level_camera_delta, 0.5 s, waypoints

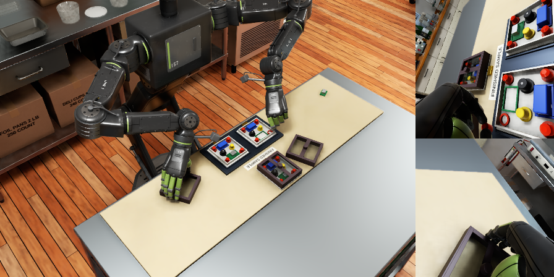R -87 1084 846, 0 100 1, -34 0 -94, 96, tips 15 -13 123, 21 106 124, 4 106 125, -13 106 122, -28 100 105. L 250 1061 1101, 26 96 -3, 12 0 99, 2, tips 17 -34 106, 18 -57 108, 7 -45 64, -10 -42 57, -21 -41 52. Base. Camera 1122, 0 72 70, 100 0 0

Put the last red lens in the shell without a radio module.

R500500500500500500493t499508502i500497501m500497501r500498500l500500500 L485508491500504499498t500496499i501503498m500500500r500500500l501501501 B500500500
